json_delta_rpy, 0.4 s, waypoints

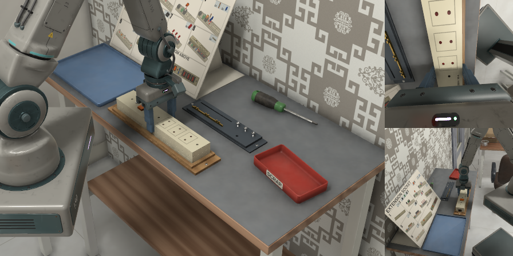R 332 260 40, 0 0 -100, -75 -66 0, 58. Base. Camera 434 -976 951, -1 80 -60, 100 1 -1

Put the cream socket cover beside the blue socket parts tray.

{"arm": {"position": {"x": -0.7, "y": 0.7, "z": 14.5}, "grip": 0.47}}
